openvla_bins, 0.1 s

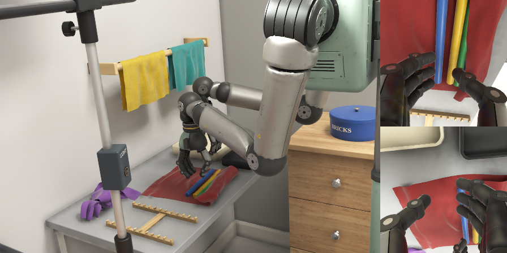R 57 85 1529, 5 95 32, 83 14 -54, 36, tips 0 -28 145, 23 26 147, 0 26 147, -23 26 147. L 20 150 1383, 9 95 31, 88 7 -46, 24, tips 0 22 145, 23 -20 147, 0 -20 146, -23 -20 147. Base. Camera 1393, -9 -95 -31

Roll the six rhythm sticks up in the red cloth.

122 127 134 128 128 128 73 128 128 128 128 128 128 128 128 128 128 128 128 127 129 132 128 128 128 49 128 128 128 128 128 128 128 128 128 128 128 128 128 128 128
